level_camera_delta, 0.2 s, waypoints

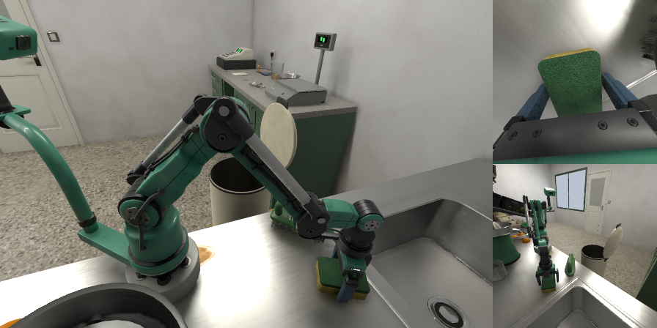R 209 446 267, 1 100 0, 18 0 98, 76. Camera 1375, 1 54 84, 100 -3 0

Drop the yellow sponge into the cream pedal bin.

R500503500500500500460
